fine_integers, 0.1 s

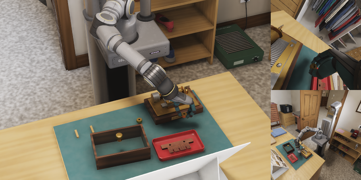R 604 60 78, 0 0 -100, 40 92 0, 14, tips 13 27 104, 20 53 105, 5 53 105. Base. Camera 1693 -472 1221, -73 23 -65, 33 94 -3
60368,6049,7763,6435,30722,-59,1404,1307,2665,10384,2045,5310,10516,457,5349,10482,0,0,0

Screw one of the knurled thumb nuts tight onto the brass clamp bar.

58866,6711,11380,993,31460,-8,0,1406,3611,10086,1849,4680,10319,507,4715,10285,-1,0,-1
